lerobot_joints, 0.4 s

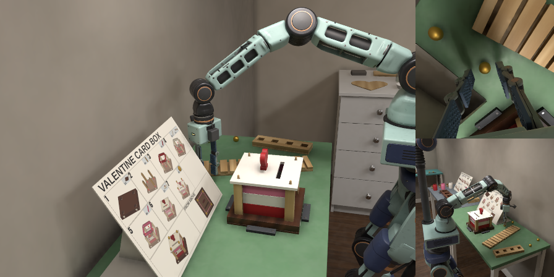R joints -3 64 34 68 -36 58 63, 615 218 871, 0 0 -100, -39 -92 1, 44. Torso joints 407. Base. Camera 125 1183 1464, 41 -82 -40, -90 -42 -6
{"j1.pos": -2.5, "j2.pos": 64.1, "j3.pos": 34.0, "j4.pos": 68.1, "j5.pos": -36.4, "j6.pos": 58.4, "j7.pos": 63.4, "grip.pos": 32, "t1.pos": 406.6, "forward.pos": 0.0, "left.pos": 0.0, "turn_left.pos": 0.0}

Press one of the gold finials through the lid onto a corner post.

{"j1.pos": -3.2, "j2.pos": 66.4, "j3.pos": 32.8, "j4.pos": 67.6, "j5.pos": -36.9, "j6.pos": 56.2, "j7.pos": 63.6, "grip.pos": 32, "t1.pos": 406.7, "forward.pos": -0.2, "left.pos": 0.1, "turn_left.pos": 0.0}
